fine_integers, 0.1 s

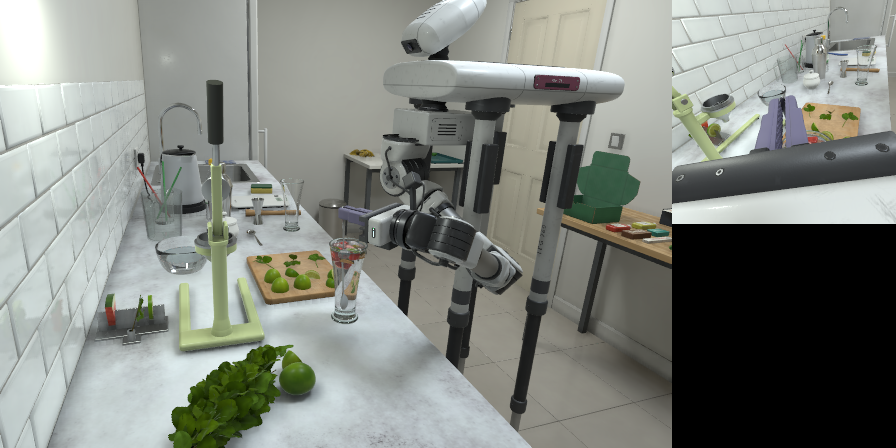R 513 306 1140, 51 -86 -1, -86 -51 6, 6. Base. Camera 803 1094 1376, -31 -90 -30, -95 31 4
51347,30617,113959,16131,-8622,15412,581,0,0,0

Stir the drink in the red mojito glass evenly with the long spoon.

49564,31252,113958,15506,-8774,16077,43,-7,-8,0
